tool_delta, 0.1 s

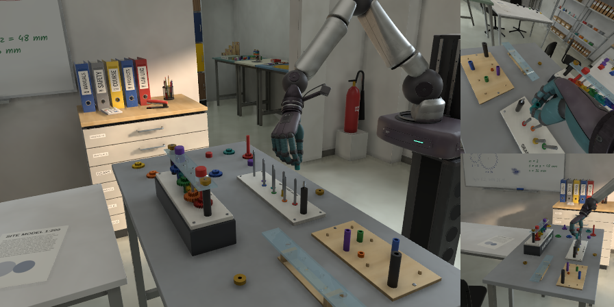R 178 370 965, 21 97 -15, -58 0 -82, 7, tips 15 36 124, 21 58 125, 4 58 125, -13 54 122, -28 56 109. Base. Camera 532, -1 34 94, 100 4 0

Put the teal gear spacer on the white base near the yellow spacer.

R445462482501500500493t501506499i500497499m500497499r500500500l500500500 B500500500
